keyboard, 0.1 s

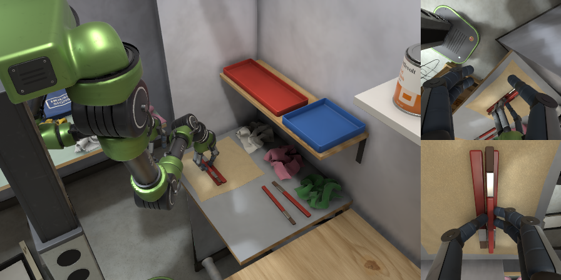R -85 1068 1126, 0 100 0, -82 0 -57, 8, tips 0 -13 145, 12 13 146, -12 11 147. L -262 995 1131, 8 100 3, 44 -6 90, 59, tips 0 39 145, 12 -38 147, -12 -38 147. Base. Camera 1997, -4 64 77, 100 7 0

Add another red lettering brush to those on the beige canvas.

R> f1 x8 index 0 -2 -1
